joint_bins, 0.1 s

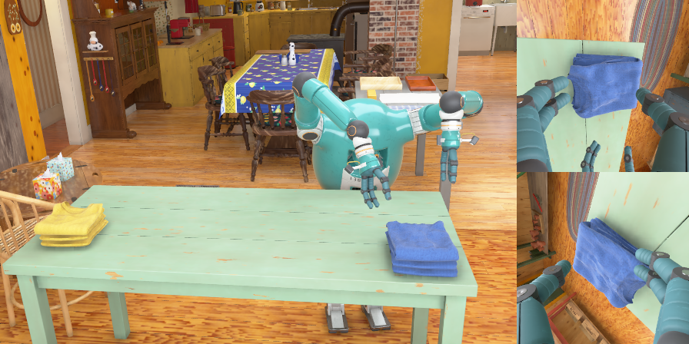R joints 168 45 -145 86 -48 29 27, 697 -90 961, 56 20 -81, -77 -25 -59, 80, tips 0 -49 146, 12 48 147, -12 48 147. L joints 143 50 -90 58 -76 86 27, 691 131 1020, 30 -5 -95, 93 -20 30, 84, tips 0 51 146, 12 -50 147, -12 -50 147. Torso joints 325. Base. Camera 2243 -514 1661, -94 3 -35, 5 100 -4

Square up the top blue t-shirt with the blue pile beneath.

129 126 134 123 125 143 141 165 128 128 128 128 128 128 128 128 128 128 128 128 128 128 128 128 171 128 128 128 128 128 128 128 128 128 128 128 128 128
